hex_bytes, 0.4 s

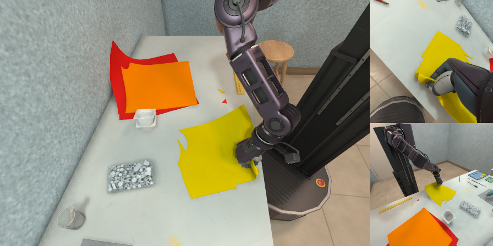R 172 536 228, 35 94 -3, -94 34 -8, 0, tips 13 36 102, 14 42 103, 6 38 53, -8 36 47, -18 35 43. Camera 564, -5 80 60, 100 6 0

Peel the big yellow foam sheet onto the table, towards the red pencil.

7E88147F97FE810828FFF800800800800800800800800800800800800800800800
